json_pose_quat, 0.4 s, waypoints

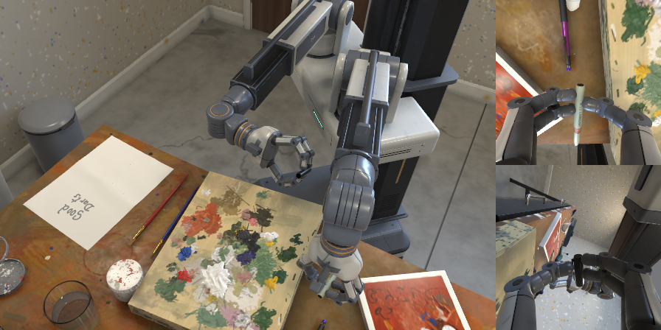R 315 444 126, -58 82 -1, -35 -24 90, 9, tips 0 -14 129, 12 12 130, -12 12 130. L 351 672 60, 2 2 -100, 65 -76 -1, 6, tips 0 13 129, 12 -10 130, -12 -10 130. Camera 586 1023 836, -16 -65 -74, -97 25 -1
{"right": {"position": [0.315, 0.444, 0.126], "rotation": [0.061, 0.358, -0.614, -0.701], "gripper": 0.009, "thumb": [0.000, -0.014, 0.129], "index": [0.012, 0.012, 0.130], "middle": [-0.012, 0.012, 0.130]}, "left": {"position": [0.351, 0.672, 0.060], "rotation": [0.008, -0.939, -0.345, -0.013], "gripper": 0.006, "thumb": [0.000, 0.013, 0.129], "index": [0.012, -0.010, 0.130], "middle": [-0.012, -0.010, 0.130]}}

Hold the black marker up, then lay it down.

{"right": {"gripper": 0.000, "thumb": [0.000, -0.011, 0.127], "index": [0.012, 0.008, 0.128], "middle": [-0.012, 0.008, 0.128]}, "left": {"position": [0.398, 0.569, 0.145], "rotation": [0.059, -0.917, -0.364, -0.150], "gripper": 0.000, "thumb": [0.000, 0.008, 0.126], "index": [0.012, -0.006, 0.128], "middle": [-0.012, -0.006, 0.128]}}
